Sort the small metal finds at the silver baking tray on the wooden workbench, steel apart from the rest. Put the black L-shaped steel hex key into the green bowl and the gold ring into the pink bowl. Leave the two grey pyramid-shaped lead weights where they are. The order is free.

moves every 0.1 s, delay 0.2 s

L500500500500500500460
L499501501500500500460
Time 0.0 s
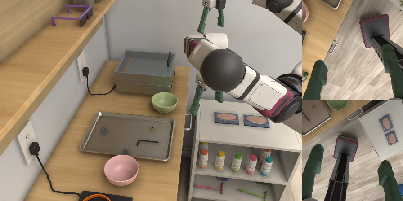C536 R558617533500600500581500558100e611581511 L542644438500600500581500558100e534575380

L498503503500500500460
L499503503
hold
L500500500500500500460
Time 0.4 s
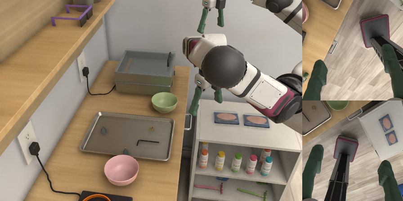C536 R558617533500600500581500558100e611581511 L542645438500600500581500558095e535573382

L500500500500500500460
L500500500500500500460
L500500500500500500460
L500500500500500500460
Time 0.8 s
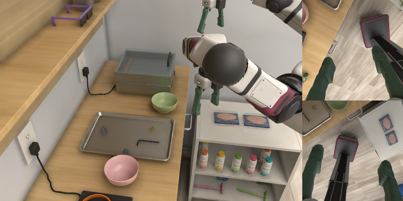C536 R558617533500600500581500558100e611581511 L542645438500600500581500558061e535573382

hold
hold
hold
hold
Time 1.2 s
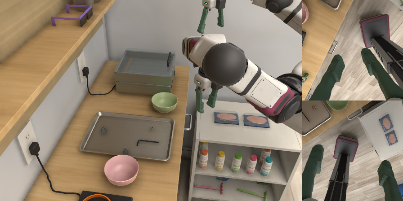C536 R558617533500600500581500558100e611581511 L542645438500600500581500558025e535573382

hold
L501500501501499500500
L503500503502497498500
L505500506503495495500
L507500509505493493500
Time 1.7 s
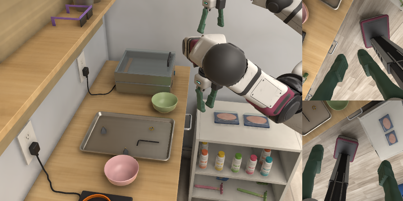C536 R558617533500600500581500558100e611581511 L542645439501600501581499559021e535574382

L510500511506490491500
L512499514507487489500
L513498517508485486500
L514496520509483482500
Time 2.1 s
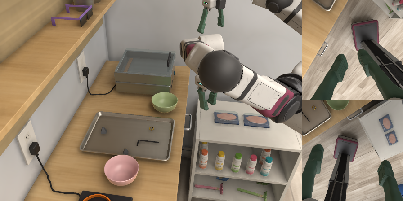C536 R558617533500600500581500558100e611581511 L546645443512599509571485569021e532578380

L514493523509480479500
L514489524509478476500
L513485526508476473500
L510481527507475469500
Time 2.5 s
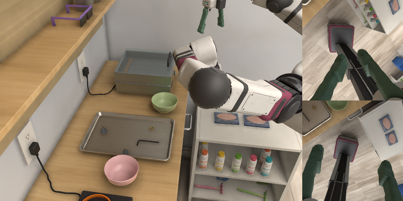C536 R558617533500600500581500558100e611581511 L553642454537587531535456583021e526590377

L506478527505474465500
L501475527504473462500e492545495
L495472526502473458500e494551496
L488470523501475453500e498552497
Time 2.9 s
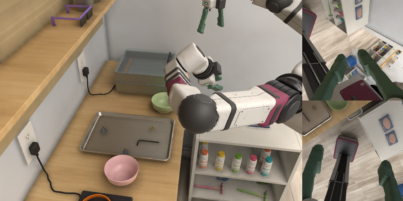C536 R558617533500600500581500558100e611581511 L555634464557563553482446583021e522607375

L479470521500477449500
L471472518499479445500
L463476514497481441500
L455483510497484438500
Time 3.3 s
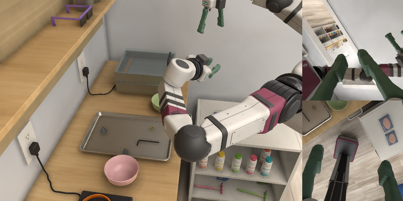C536 R558617533500600500581500558100e611581511 L548621474562517576425484564021e522631374

L450493506498488436500
L445503502499492433500
L443515499500496431500
L443528498503499430500
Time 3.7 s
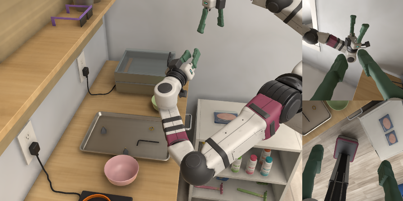C536 R558617533500600500581500558100e611581511 L528615477537470588436561547021e531654377

L445541499505501429500
L443556506505499429500
L444567517500495435500
L452569526492492448500
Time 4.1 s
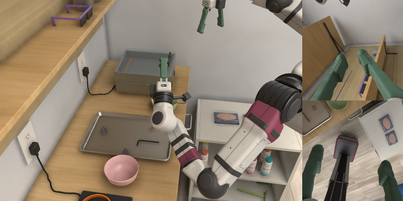C536 R558617533500600500581500558100e611581511 L502630477489450586524583551021e546675385

L461566529487491458500
L471564529486492463500
L481562526486492464500
L489559523486492463500
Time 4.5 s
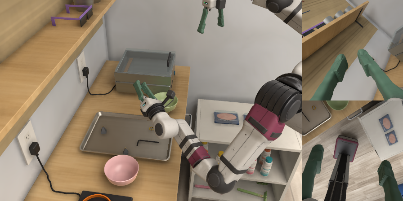C536 R558617533500600500581500558100e611581511 L481663490449489586574545550021e551682400

L496555520487492463500
L502550518488491464500
L507546515488490465500
L512541512489490467500
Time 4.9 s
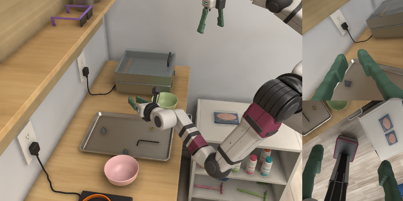C536 R558617533500600500581500558100e611581511 L479688500446534577583510555021e552683416

L517535510489489469500
L521529507488489472500
L523523504488489474500
L522518502488488477500
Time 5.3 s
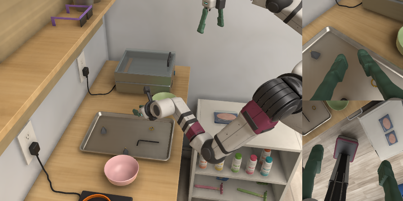C536 R558617533500600500581500558100e611581511 L485703504457565562573484567021e551680429

L519512500488487479500
L515507498489485482500
L510502496491484486500
L506499495492484489500
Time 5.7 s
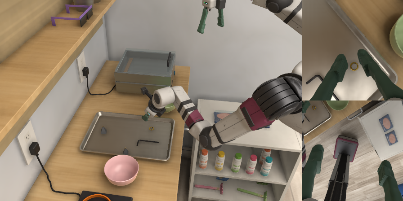C536 R558617533500600500581500558100e611581511 L494710505473587542551476583021e550676440

L502496495493486492500
L500495496495488494500
L500496497496490496500
L500497497497492497500
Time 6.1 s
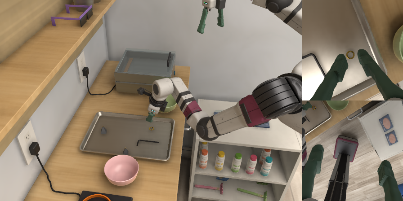C536 R558617533500600500581500558100e611581511 L496709502479595525525480595021e548672445

L500498498498495498500
hold
hold
L500512500500500500494
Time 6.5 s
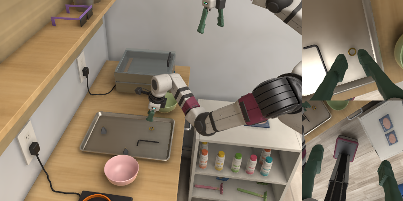C536 R558617533500600500581500558100e611581511 L496708502480596520516483597021e547670447

L501525500
L501534500
L501536501
L500527501
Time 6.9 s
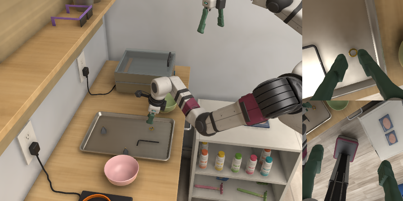C536 R558617533500600500581500558100e611581511 L496715502481596520516483597020e549671447

L500515501
L501507502
L501503504500499500500
L501504504496499500500
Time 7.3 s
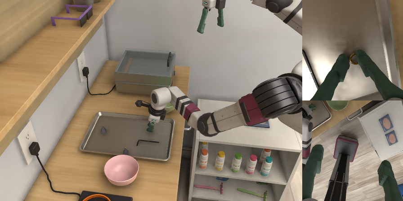C536 R558617533500600500581500558100e611581511 L496726502481596520516483597015e550672447

L501504502493500501500
hold
R499501502
hold
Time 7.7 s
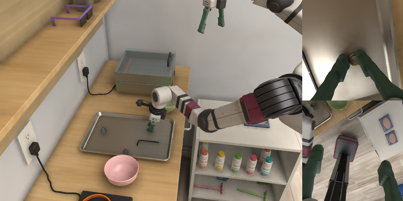C536 R559617533500600500581500558100e611581511 L496726503479597514516489598015e550669451

hold
L500503501499500500503
L500502501498500500500
L500501502494500500500
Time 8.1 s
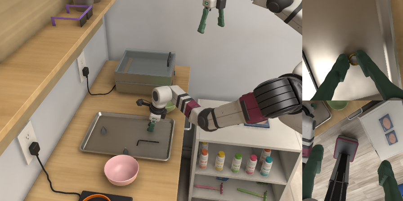C536 R559617533500600500581500558100e611581511 L496726503479597514516489598015e550669452

L500501502490500501500
L501502503490500501500
L501502502493500501500
R500500500
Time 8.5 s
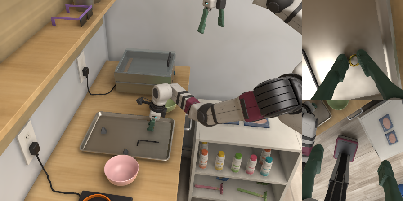C536 R559617533500600500581500558100e611581511 L496726504478597505516499599017e550663458

L499500500
hold
hold
hold
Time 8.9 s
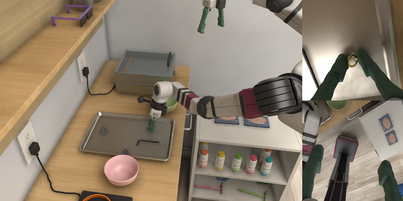C536 R559617533500600500581500558100e611581511 L497726504477597500516503599018e550662460

hold
L500500500500500500483
R500500500
hold
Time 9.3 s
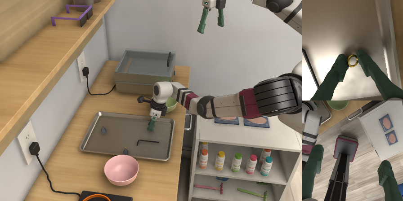C536 R558617533500600500581500558100e611581511 L496726504477597500516503599017e550662460

hold
hold
hold
hold
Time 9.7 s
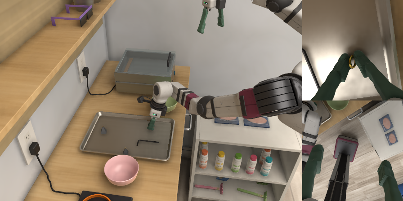C536 R558617533500600500581500558100e611581511 L496726504477597500516503599003e550662460

hold
L500498500
L500493500
L500485500
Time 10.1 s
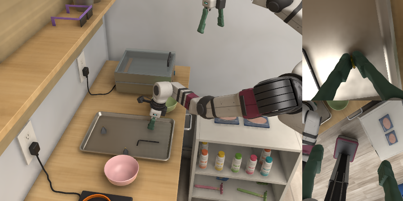C536 R558617533500600500581500558100e611581511 L496726504477597501516503599002e550662460

L500476500
L500475500
L501486499
hold
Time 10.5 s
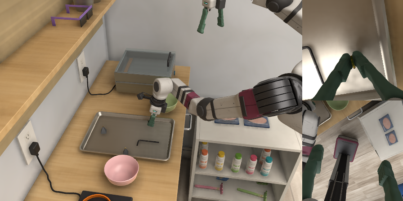C536 R558617533500600500581500558100e611581511 L496718504477597501516503599002e549663458

hold
L492500490499502498500
L485500477498505497500
L480500465498507495500
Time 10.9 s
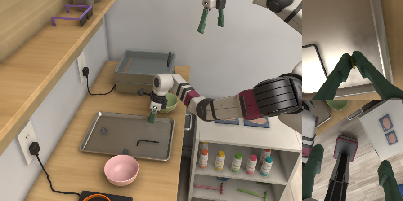C536 R558617533500600500581500558100e611581511 L496716504478598500516503599002e548663457

L476499458498509495500
L476497455498510495500
L477495455498511495500
L479493455499512495500
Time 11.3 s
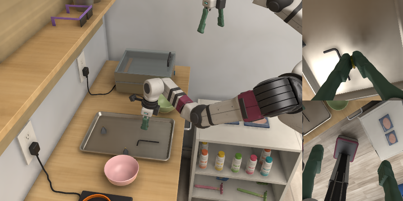C536 R558617533500600500581500558100e611581511 L487716487484599499528505596002e539666445

Re500503502 L481491454499513495500
L482490454499514496500
L483490454499515496500
L486490454499516496500
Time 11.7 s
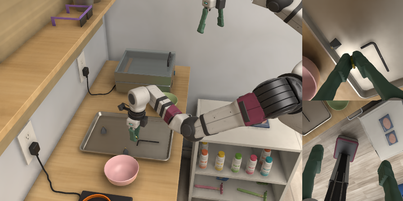C536 R558617533500600500581500558100e611581511 L477712467491600500547504588002e530665429

L488491455499517496500
L490494458500517497500
L492497462500516497500
L495498470499514498500
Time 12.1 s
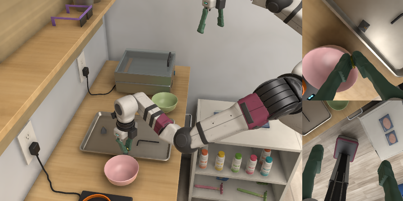C536 R558617533500600500581500558100e611581511 L470708445498600501570501571002e524660412

L497499478499511499500
L499500488499506499500
hold
hold
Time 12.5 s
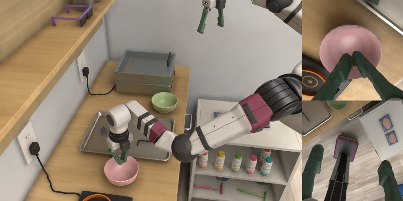C536 R558617533500600500581500558100e611581511 L469708435500600500581500559002e523658405

hold
hold
L500511499
L500523499
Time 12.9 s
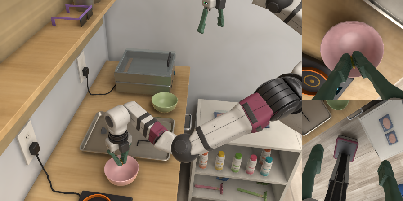C536 R558617533500600500581500558100e611581511 L469708435500600500581500559002e523658405

L500531499
L500533500
L500527500
L500517500
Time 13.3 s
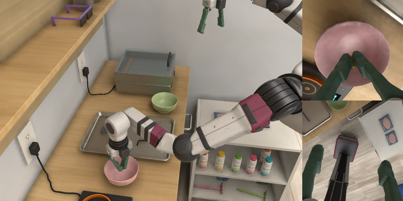C536 R558617533500600500581500558100e611581511 L469719434501600500581499559002e525661410

L501507500
L501501500
hold
hold
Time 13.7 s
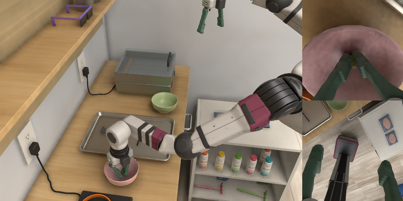C536 R558617533500600500581500558100e611581511 L469725434500600500581500559002e526662412

L500500500500500500524
hold
hold
hold
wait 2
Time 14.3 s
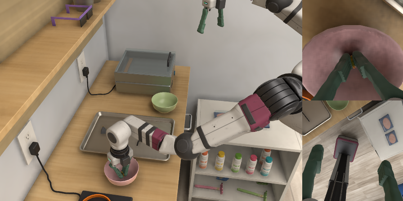C536 R558617533500600500581500558100e611581511 L469725434500600500581500559013e526662412

hold
hold
L500498500
L499486500501500500500
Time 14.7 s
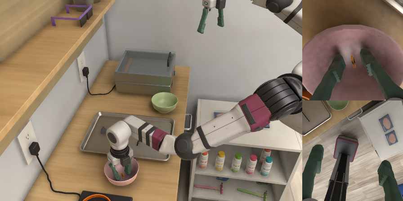C536 R558617533500600500581500558100e611581511 L469725434500600500581500559030e526662412

L498473502
L500463505501498501500
L503461511501494502500
L506475520502489502500
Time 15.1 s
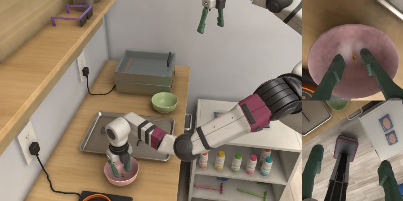C536 R558617533500600500581500558100e611581511 L468715435499600501580500560030e524660407

L508492529503485502500
L509501534504483502500
L509503534505482503500
L510504534505482503500
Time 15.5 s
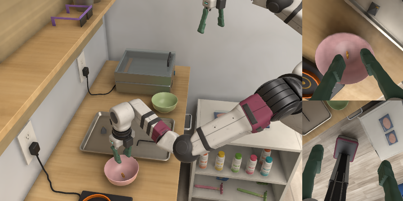C536 R558617533500600500581500558100e611581511 L471708445495600504568501573030e525662410

L512506533505483502500
L513508533506483502500
L513510533507483503500
L513512533507484502500
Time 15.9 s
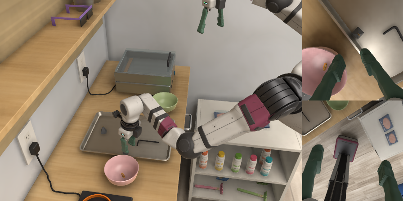C536 R558617533500600500581500558100e611581511 L476711460490599509546497589030e530667418

L513513532507484501500
L512511527506486501500
L509508521505490501500
L505504511503495501500
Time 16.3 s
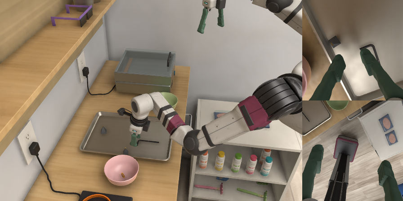C536 R558617533500600500581500558100e611581511 L482716474484597516522488597030e537672427

L502501503
hold
hold
L500510500500500500495
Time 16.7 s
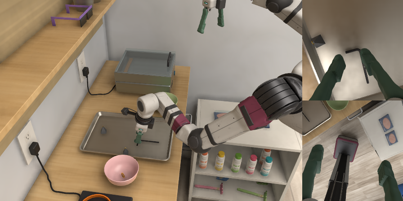C536 R558617533500600500581500558100e611581511 L483717478482597518516485598030e539673428

L501519500500499500500
L501518500
L500512500
L501507502
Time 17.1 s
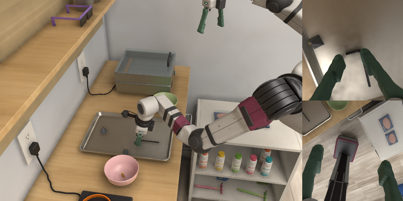C536 R558617533500600500581500558100e611581511 L484724478482597518515485598030e541674429

L501503504
L501502504497500501500
L501502502495500501500
L500502501
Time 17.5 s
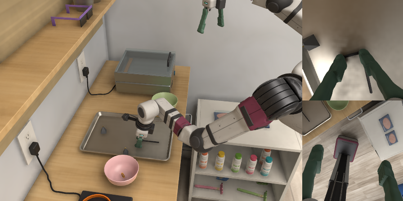C536 R558617533500600500581500558100e611581511 L484725479482597517515485598025e541674432

hold
hold
hold
L500502499499500500503
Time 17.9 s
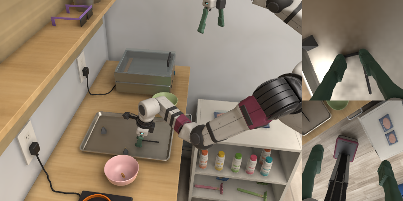C536 R559617533500600500581500558100e611581511 L484725480481597514515489598025e542673433

hold
L500502500496500500500
L500501501491500501500
L501501502490500501500
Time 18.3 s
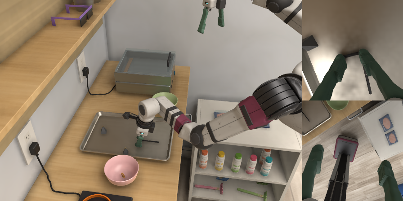C536 R559617533500600500581500558100e611581511 L484725480481597513515490598025e542673434

L501502502492500501500
L501502502495500500500
L500502500497500500500
hold
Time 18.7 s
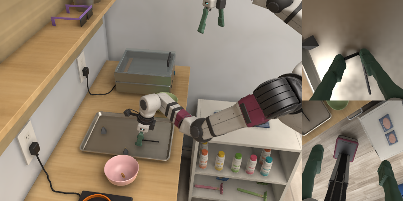C536 R559617533500600500581500558100e611581511 L484725481479598501516502599028e542670441

hold
hold
hold
L500500500500500500490
